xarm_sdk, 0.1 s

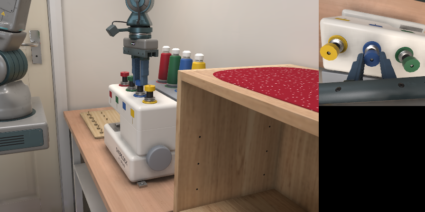R 429 -233 972, 0 0 -100, -27 96 0, 27. Camera 114 -1116 1160, 38 88 -27, 92 -39 2
arm.set_servo_cartesian([429.3, -233.0, 972.0, -179.8, -0.1, -164.6])
arm.set_gripper_position(209)

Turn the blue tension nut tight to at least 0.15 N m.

arm.set_servo_cartesian([429.7, -232.3, 972.0, -179.5, 0.2, -164.8])
arm.set_gripper_position(0)
